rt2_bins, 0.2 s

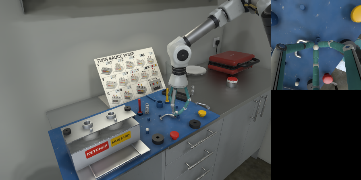R 196 -511 49, 0 0 -100, -45 89 0, 11, tips 0 -12 199, 10 6 199, -10 6 198. Base. Camera 381 203 525, 1 -90 -43, -100 2 -6

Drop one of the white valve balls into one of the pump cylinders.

0 157 142 148 128 128 128 255 128 128 128 128 128 128 128 128 128 128 128 128
